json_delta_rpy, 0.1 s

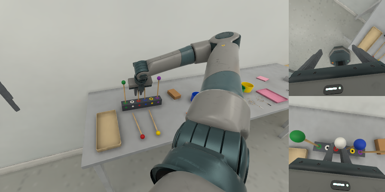R 505 -592 111, 37 -33 -87, -66 -75 0, 24. L 602 -12 321, 0 0 -100, 0 -100 0, 128. Camera 104 -75 581, 45 -66 -60, -83 -56 0

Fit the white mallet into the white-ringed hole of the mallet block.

{"right": {"position": {"x": 0.6, "y": 0.0, "z": 0.3}, "rotation": {"roll": 0.1, "pitch": 0.2, "yaw": -0.1}, "grip": 0.00}}
